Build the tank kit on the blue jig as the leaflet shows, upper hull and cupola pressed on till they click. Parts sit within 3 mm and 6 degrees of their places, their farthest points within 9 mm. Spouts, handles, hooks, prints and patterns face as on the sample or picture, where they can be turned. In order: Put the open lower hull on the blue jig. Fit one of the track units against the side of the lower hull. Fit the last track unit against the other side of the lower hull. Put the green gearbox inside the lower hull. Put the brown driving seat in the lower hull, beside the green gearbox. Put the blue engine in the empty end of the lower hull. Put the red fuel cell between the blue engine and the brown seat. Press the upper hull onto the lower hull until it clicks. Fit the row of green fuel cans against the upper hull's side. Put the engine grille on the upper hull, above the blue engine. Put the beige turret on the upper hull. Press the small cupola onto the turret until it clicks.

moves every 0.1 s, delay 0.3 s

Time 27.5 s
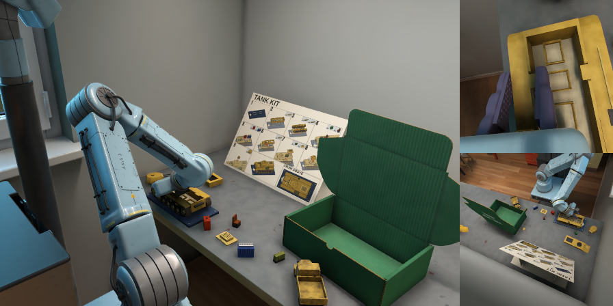C524 R453654523446563556573502568026e425568465

R500499501
R501496501
R501490501
R501486500e504489491
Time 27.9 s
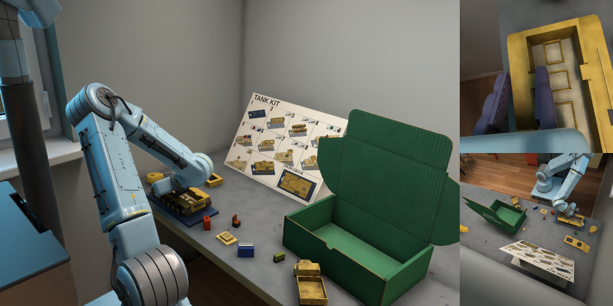C524 R453654523447563556573502568029e425568465

R500488501500501500500e502490491
R501492502500502499500
R504491506499505497500
R508489510497509496509
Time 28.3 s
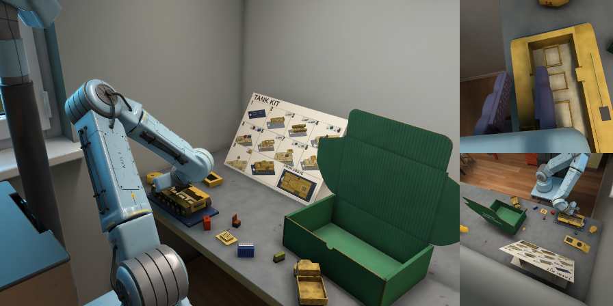C524 R453649523447563556573501568029e426566463

R510489513495512496500
R512491516493513495500
R514493516493514495500
R514495516493515496500
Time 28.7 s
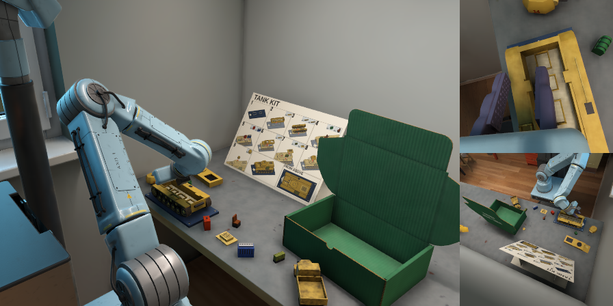C524 R456645526455567559580500560035e423565459

R513497516493515496500
R513499517492515496500
R513501516492515497500
R513503516492516498500
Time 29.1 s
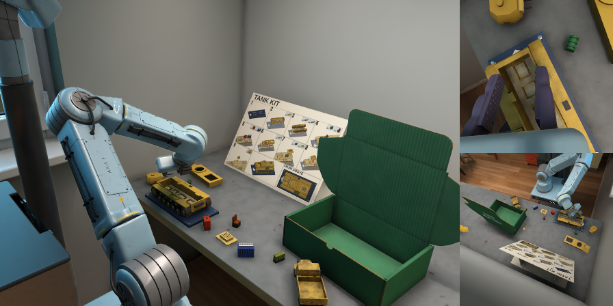C524 R462642533472576559591500542038e416570459

R513506515492515498500
R513510515492515498500
R512515514492514499500
R510519513493512499500
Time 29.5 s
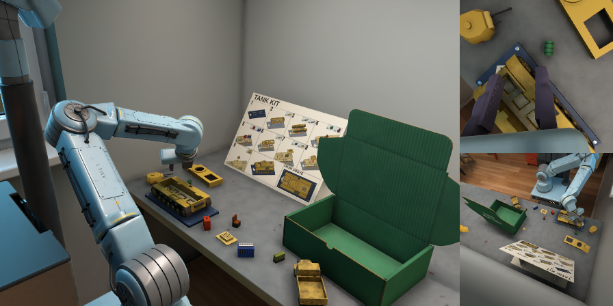C524 R467643540488584554598500521038e411578463

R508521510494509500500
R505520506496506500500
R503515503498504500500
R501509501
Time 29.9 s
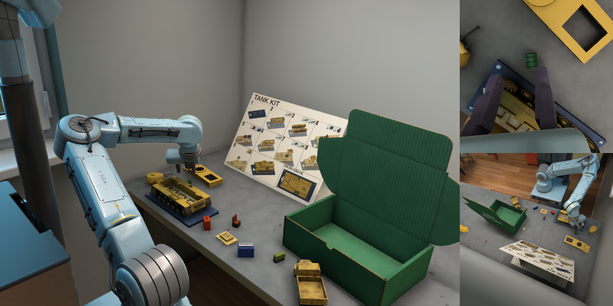C524 R472650546500589545600500501038e410589471

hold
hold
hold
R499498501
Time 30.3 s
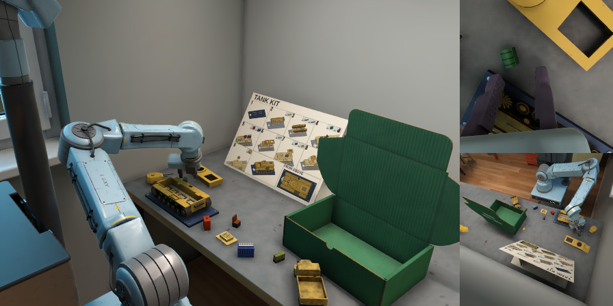C524 R473656547502591542600500496038e410595474

R498495503
R494493507500498500500
R490494512500497500500
R488499516500497500500
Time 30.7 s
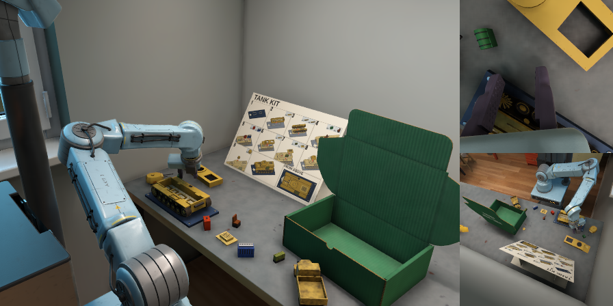C524 R473655548502591542600500497038e410595474

R488505516500497500500
R491507512
R495505506
R498503502
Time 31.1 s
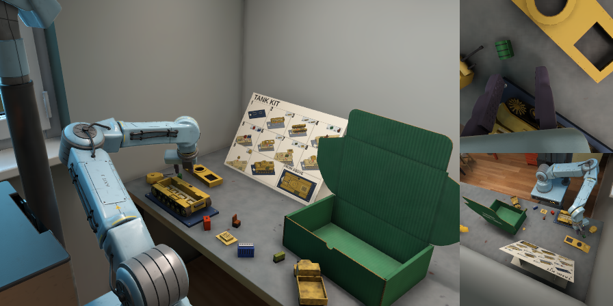C524 R468654554500591542600500501038e410597475

hold
hold
hold
R498502502500500500485
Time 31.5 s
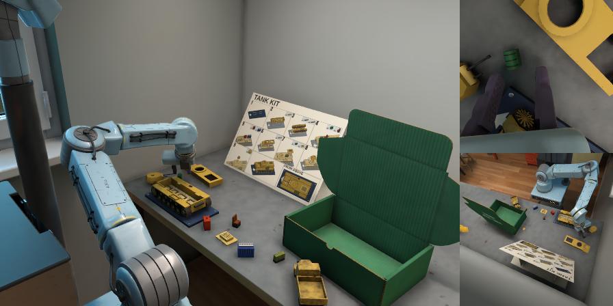C524 R467656556499591542600500501038e410598476

R494504504
R490507506
R488509507501500500500
R490511506
R493511504
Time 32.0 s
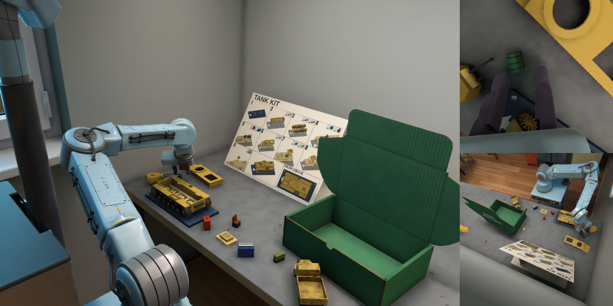C524 R465657557499591542600500501026e410600476

R497507501e500500500
R498504500e502494499
Re502494499
hold
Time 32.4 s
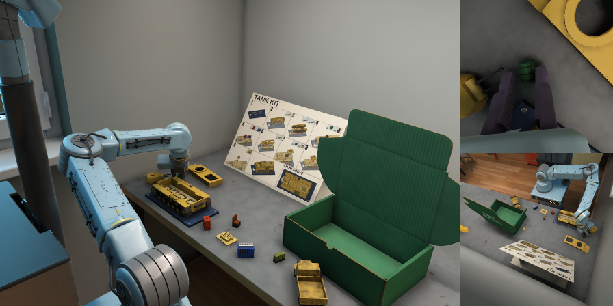C524 R462661559500590543600500501023e408604476

hold
R500501500500500500491
hold
R500500500
hold
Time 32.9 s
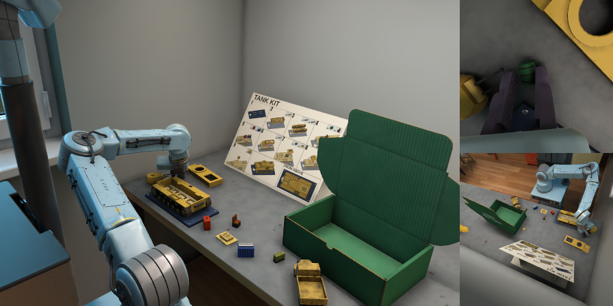C524 R461662559500590543600500501023e408602476

R500500500500500500496
R500500500
hold
hold
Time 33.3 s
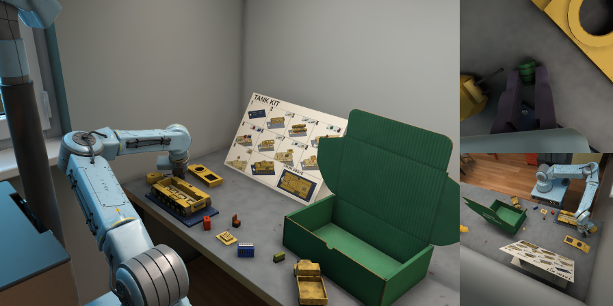C524 R461662559500590543600500501016e408602476

R500498500
R500495500
R499488499500499500500
R499481497500498500500
R498474492500494500500
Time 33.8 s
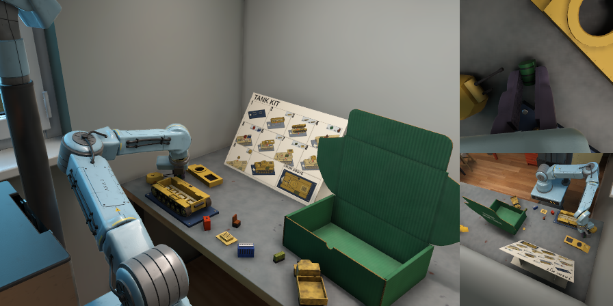C524 R461661559500590543600500501015e408602476

R497471487500490500500
R496473483500487500500
R495478480499484500500
R495484478499483500500
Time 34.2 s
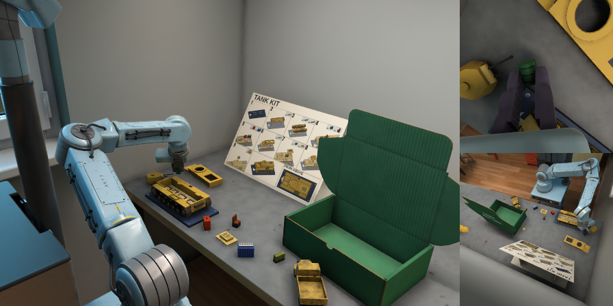C524 R461652556497590543600500508015e409596474

R495489478500483500500
R494494479500483500500
R495497479500483500500
R495500478499483500500
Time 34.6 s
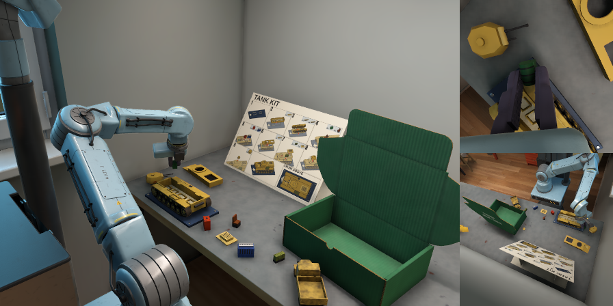C524 R459644548487590541595500531015e412582467

R495502478499483500500
R495505480500485500500
R497507483500487500500
R497507488500491500500
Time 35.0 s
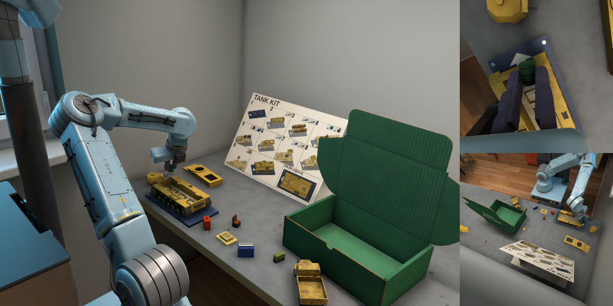C524 R456643538477590536584500554015e415573462

R499505494500495500500
hold
hold
R500500500
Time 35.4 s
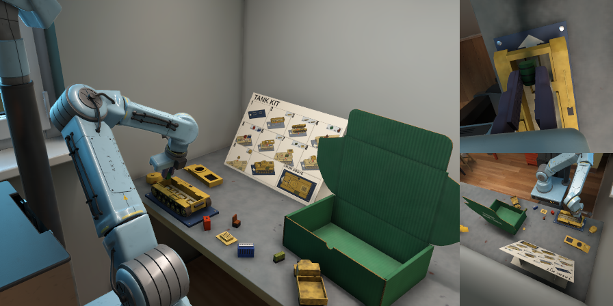C524 R455645532471590532574500568015e418568459

hold
R500501500
R500504500
R500507500499500500500
R501510500
R501513500e501504505
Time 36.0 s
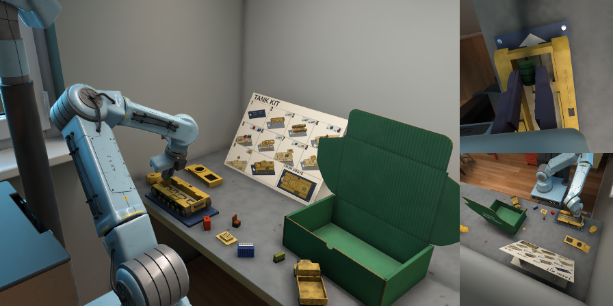C524 R454647532471590531573500568015e419568460

R500513500
R500512500
R500510500500500499500
R500508500
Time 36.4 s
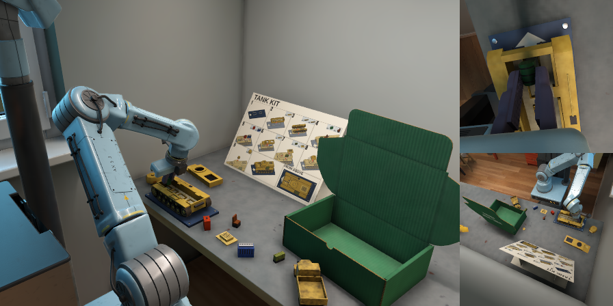C524 R455651532471591531573500568015e419570462

R500505500
R500504500
R500503500
hold
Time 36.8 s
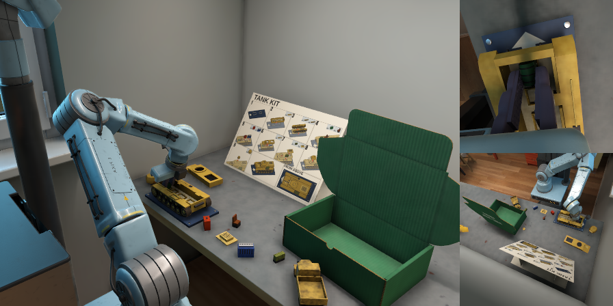C524 R455655532472591531573500568015e418572463

hold
R500503500499500500510
R500503500499500500504
R500501500
R500496501
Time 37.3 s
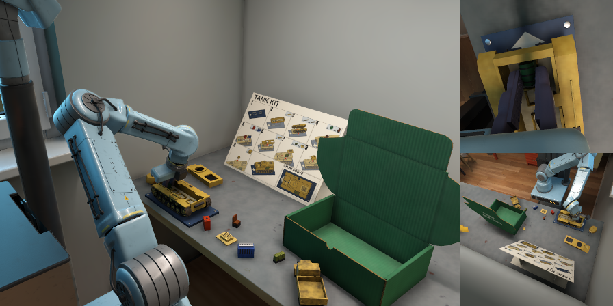C524 R455655532471591531573500568015e418572463

R501492501
R500491500
R500491499
R502492499
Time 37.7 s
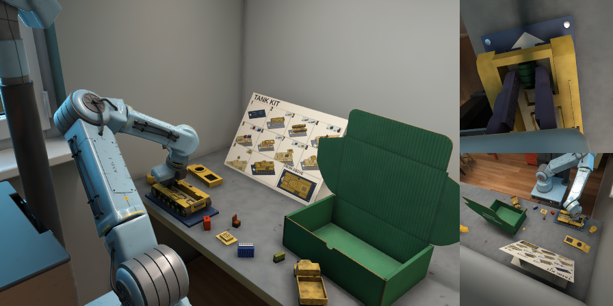C524 R455654532471591530573500568019e418572463

R507490497499499499500
R513485492498498498500
R522483485497497496522
R532486478495496495500
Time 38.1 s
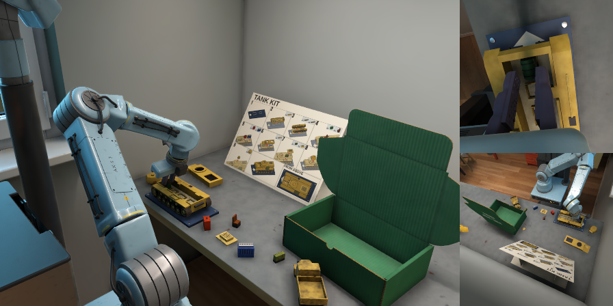C524 R456650531471591530572500569019e419569462

R539491474494495494500e520485497
R543495472493494493500e521486499
R545499470493494492500e520490501
R546503470493494492500e518494503
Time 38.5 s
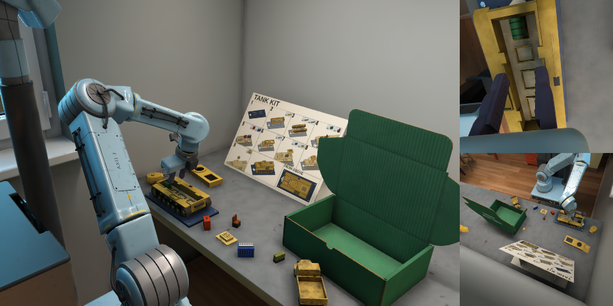C524 R466644524475594523569500572038e424565460

R545505470493494492500e517497505
R545508470494494491500e516499508
R543510472494494491500e515501509
R541512473494495492500
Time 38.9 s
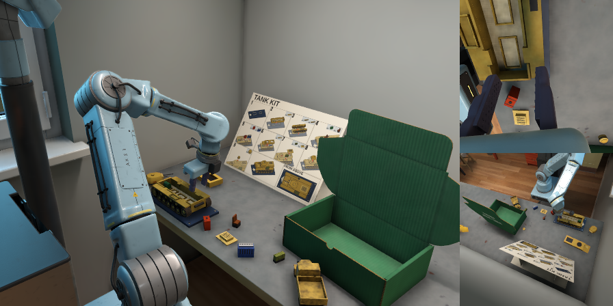C524 R486644511485598512562500579041e433560460

R535514477495496494500
R527514482497497495500
R518512489498497496500
R509509494
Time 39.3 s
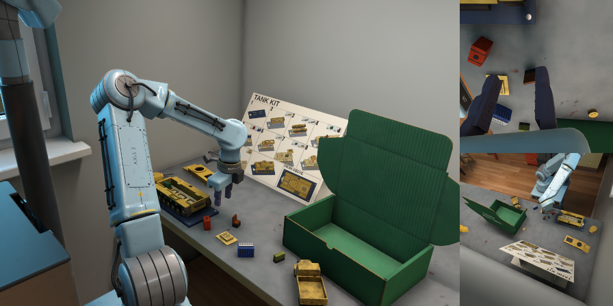C524 R504649499495600503555500583041e440560464

R503505498499500499500
R501502499
hold
R500500500
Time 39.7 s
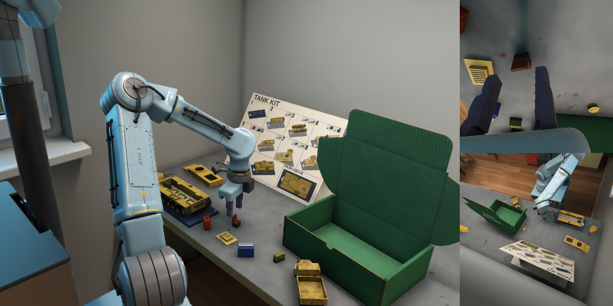C524 R510653494500600500552500585041e444562468

hold
R499502499500499500487
R499505496
R498508495500499500500
R498512494500498500500
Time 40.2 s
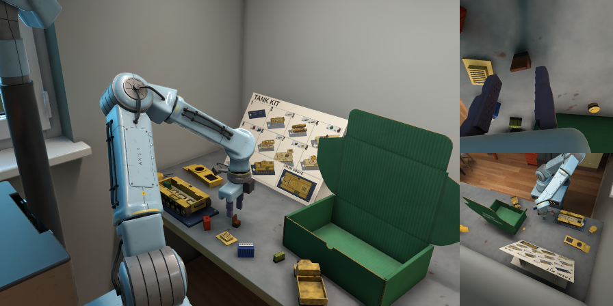C524 R510654494500600500552500585040e443563468

R498512495
R499508497
R499504499
hold
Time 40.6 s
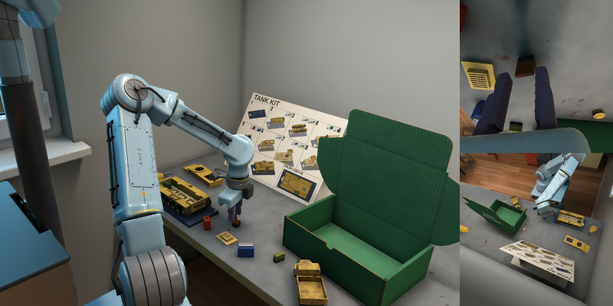C524 R510658492500600500550500587028e443564469

hold
R500500500500500500489
hold
hold
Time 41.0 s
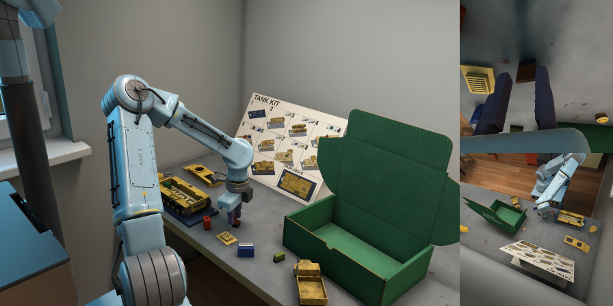C524 R509659492500600500550500587028e443564470

hold
R500500500500500500496
hold
hold
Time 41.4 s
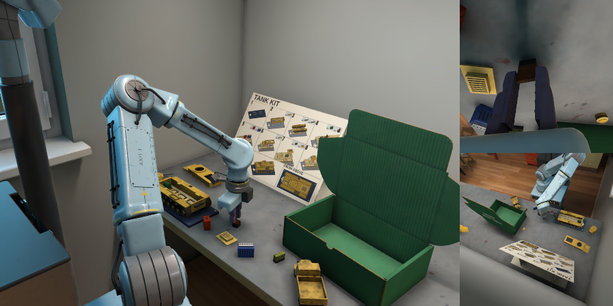C524 R509659492500600500550500587020e443564470

hold
R500498500
R499494500500499500500
R498487501500497500500
R496481502500494500500
R494477503500490500500
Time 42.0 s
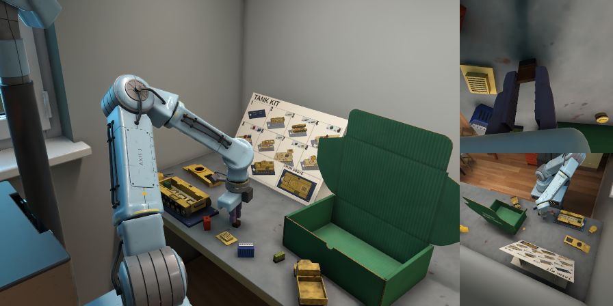C524 R509659492500600500550500587019e443564469

R491477505500485500500
R489480506500483500500
R488484507500482500500e502485481
R489488507500482500500e503487484
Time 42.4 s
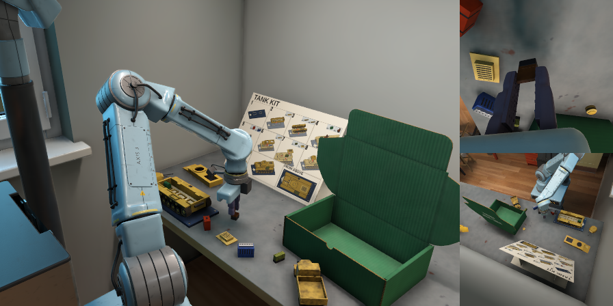C524 R508652492500600500542500591019e442560464

R489490507500481500500
R488492507500481500500
R488493507500482500500
R488494507500482500500
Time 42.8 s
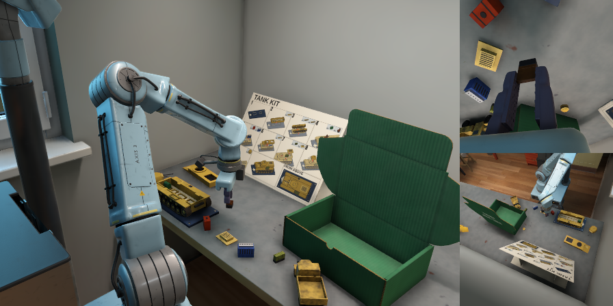C524 R503644495500600500517500599019e442553456

R488494507500481500500
R488495506500481500500
R489496507500482500500
R489496507500482500500
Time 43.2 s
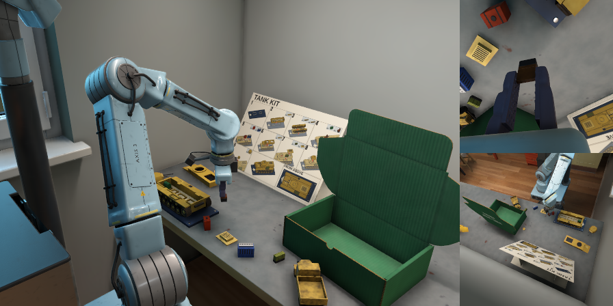C524 R498641498500600500488500599019e443550452

R488497507500482500500
R488497507500481500500
R488497507501481500500e505495494
R488498506501481500500e506495494
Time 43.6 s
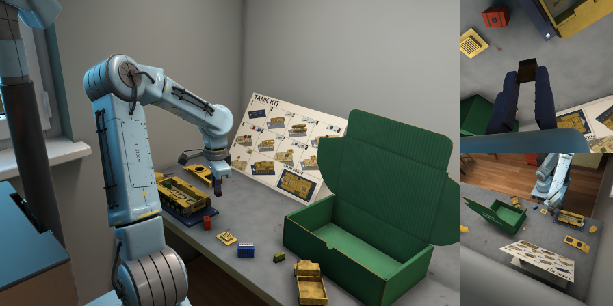C524 R493639501500600500461500592019e444548449

R488499506500482500500e504497496
R488499507500482500500
R489499507500481500500
R489499507500481500500e495502501
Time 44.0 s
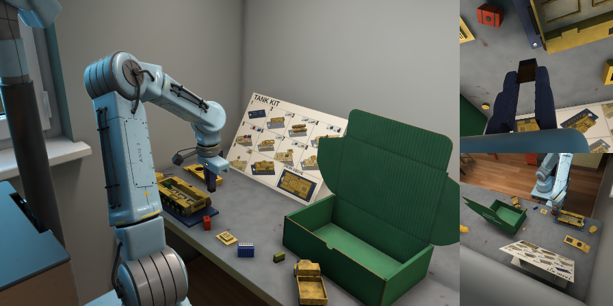C524 R487638505500600500434500575019e445546446

R488500507500481500500e492503502
R487500507500482500500e496501501
R488500507500482500500e496502501
R489500507500482500500e493503502
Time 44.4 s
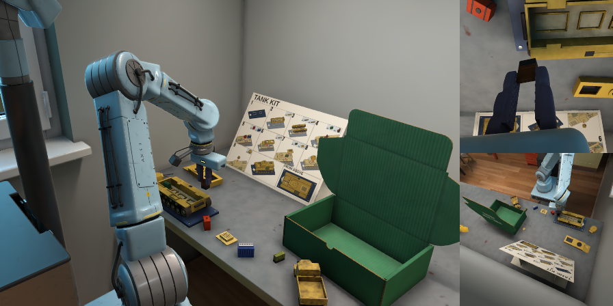C524 R483637507500600500417500556019e445547446

R488501507500481500500e493503502
R488501507500481500500e492504503
R488501507500482500500e493504502
R488502507500481500500e494503502
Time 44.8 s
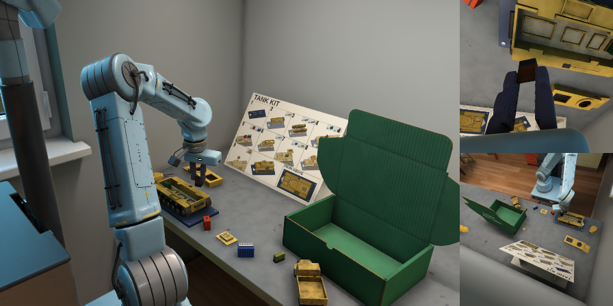C524 R477638510500600500405500531019e442548447

R489502506500481500500e492504503
R488503507500482500500e490505504
R488503507501482500500e489506504
R488503507501481500500
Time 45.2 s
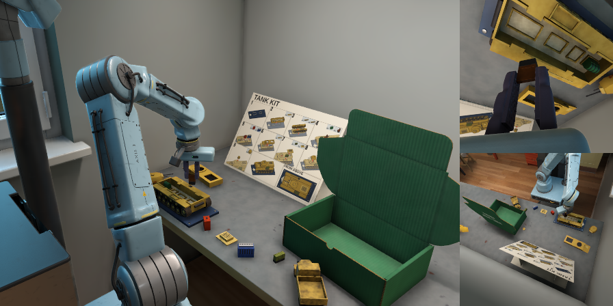C524 R472638513500600500400500503019e440549448

R488504506500481500500e493505503
R489505507500482499500e491506505
R488506507500482500500e493505505
R489507506500482500500e494506505
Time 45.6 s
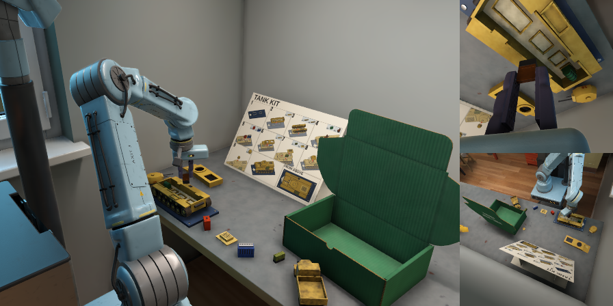C524 R467639516500600500403500475019e436551450

R489509506500482500500e492508506
R489511506500484500500e489510507
R491512506500486500500e489510507
R494511504500490500500e493508506
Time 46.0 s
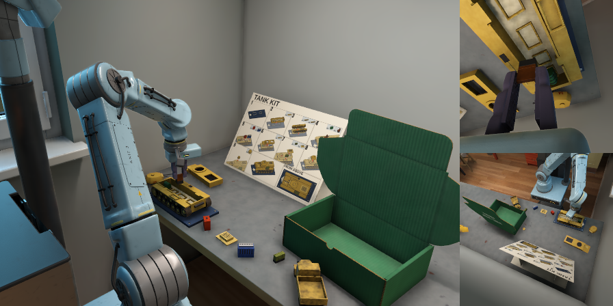C524 R462642519500600500414500450019e433554452

R497507502501495500500
hold
R500501500
hold
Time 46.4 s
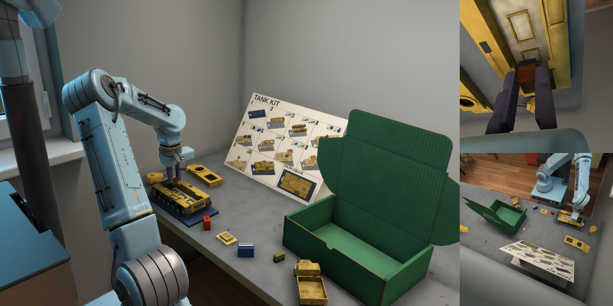C524 R458647522500600500426500433019e429558455

hold
R500502500499500500500
R499505500
R499507500
R500507500
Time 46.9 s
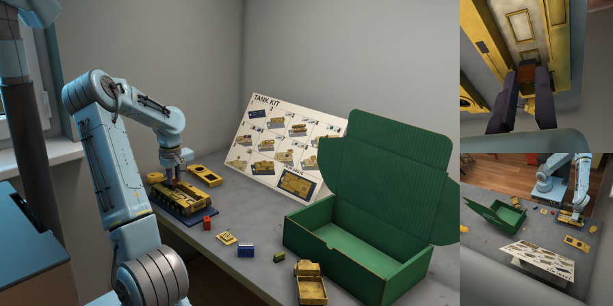C524 R458648522500600501427500432019e428558455

R501507500500501500500
R500507500
R500505500
R500505500
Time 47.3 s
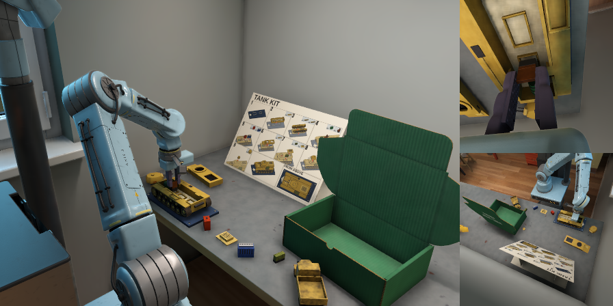C524 R458651522500600500427500432019e428560457

hold
hold
R500502500499500500510
R500502499499500500503
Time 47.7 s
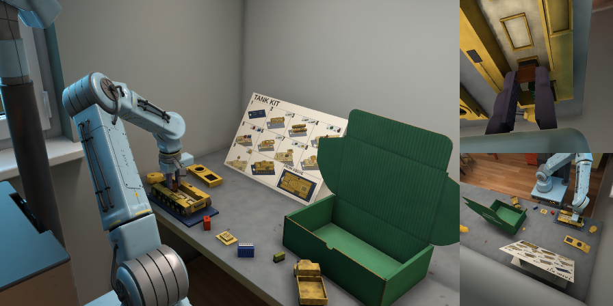C524 R458652522500600500426500432019e428560457

hold
R500498500
R500495500
R500492500
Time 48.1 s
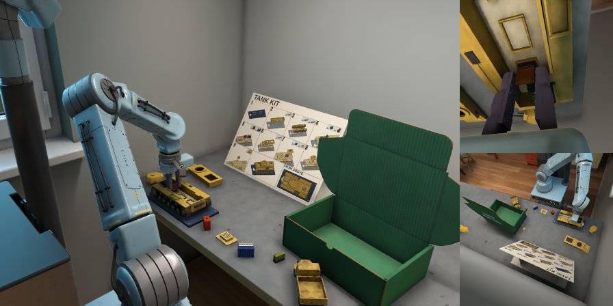C524 R458653522500600499426499432022e427561458

R500491499
R501492498
R503492496500498500500
R510490489500496500500
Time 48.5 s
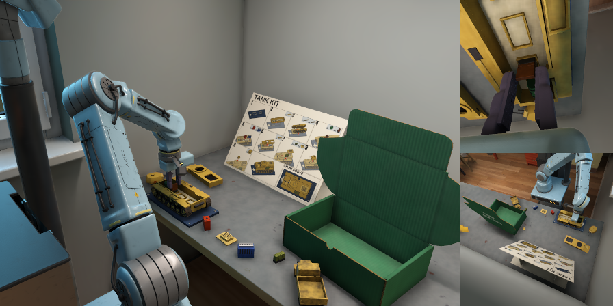C524 R458650522500600499426499432022e428560457

R517487481501494500520
R525488472501491500500
R531490465500488499500
R535493461499486499500
